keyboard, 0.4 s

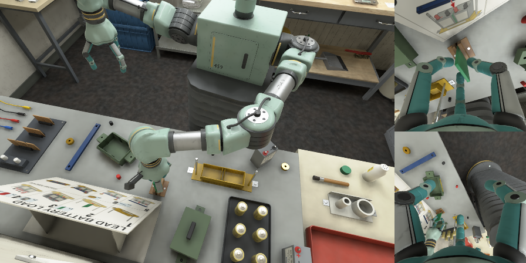R -293 478 632, 0 100 0, 93 0 38, 103, tips 0 -60 147, 51 30 146, -51 30 146. L -120 696 284, 0 100 0, -98 0 21, 30, tips 0 23 146, 20 -11 146, -20 -11 146. Base. Camera 776, 2 82 57, 100 -2 0

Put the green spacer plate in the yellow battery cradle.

R> x1 L> a1 x9 thumb 0 -4 0 index -4 2 0 middle 4 2 0
